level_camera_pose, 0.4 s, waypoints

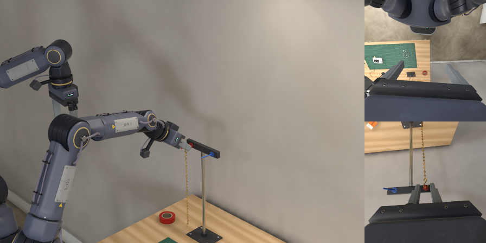R -19 906 1861, 56 65 52, -68 0 73, 25. L -382 750 1731, 0 100 0, -58 0 81, 110. Camera 1270, -1 40 92, 100 3 0
R495726715556565552432500573025 L404687683500600500442500581110

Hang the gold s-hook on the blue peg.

R496728716556565552432500573025
